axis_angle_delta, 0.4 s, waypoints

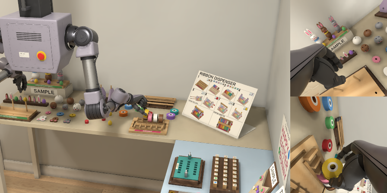R 361 -447 883, 5 -73 -68, 100 2 5, 31, tips 15 14 124, 23 76 125, 5 45 63, -12 43 56, -28 41 51. L 312 324 975, 0 0 -100, -100 0 0, 20, tips 15 -30 125, 22 -65 126, 5 -64 125, -11 -40 67, -27 -37 59. Base. Camera -1583 -865 1849, 90 19 -40, 21 -98 0

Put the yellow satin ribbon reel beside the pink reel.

right position: 0.1 -0.1 -0.8; rotation: 0.58 0.10 -0.81 1.9; gripper: 1.6; thumb: 0.6 3.5 -0.9; index: -0.3 -3.4 -1.1; middle: 0.0 -0.1 0.1; ring: 0.0 0.0 0.0; little: 0.0 -0.1 0.0
left position: 0.0 0.0 0.0; gripper: 1.9; thumb: 0.0 0.0 0.0; index: 0.0 0.1 0.0; middle: 0.0 0.0 0.0; ring: 0.0 -0.1 0.0; little: 0.0 0.0 0.0
base: 0.0 0.0 0.0
